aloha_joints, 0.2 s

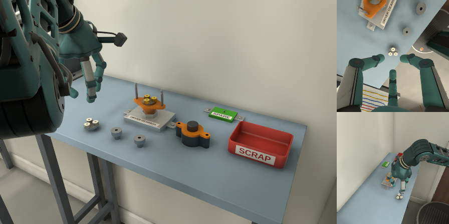R joints -55 14 101 -27 -84 -141, 359 315 104, 0 0 -100, -98 -20 0, 41, tips 0 -31 152, 24 14 152, -24 14 152. Torso joints 745. Base. Camera 54 -204 393, 64 56 -52, 66 -76 -1
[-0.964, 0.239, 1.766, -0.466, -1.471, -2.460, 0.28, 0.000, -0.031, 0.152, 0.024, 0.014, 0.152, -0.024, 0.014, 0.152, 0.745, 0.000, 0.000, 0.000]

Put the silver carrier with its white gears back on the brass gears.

[-0.972, 0.227, 1.716, -0.472, -1.418, -2.424, 0.29, 0.000, -0.029, 0.152, 0.026, 0.014, 0.152, -0.026, 0.014, 0.152, 0.745, 0.000, 0.000, 0.000]
